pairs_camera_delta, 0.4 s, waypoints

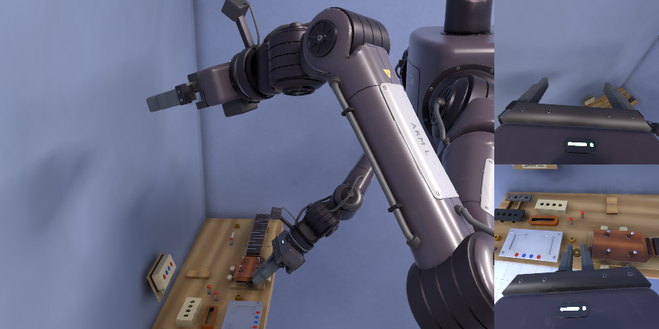R 25 269 1389, -71 68 19, -4 -31 95, 14. L -86 -102 841, -70 10 71, 65 -30 69, 110. Base. Camera 1592, -3 -95 -31

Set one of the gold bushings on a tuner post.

R: position x=+21 y=-50 z=+47 rotation rx=+0.0 ry=-0.1 rz=+0.0 grip=-14 | L: position x=+1 y=-1 z=+1 rotation rx=+0.0 ry=+0.0 rz=+0.1 | base forward=+0 left=+0 turn_left=+0.0
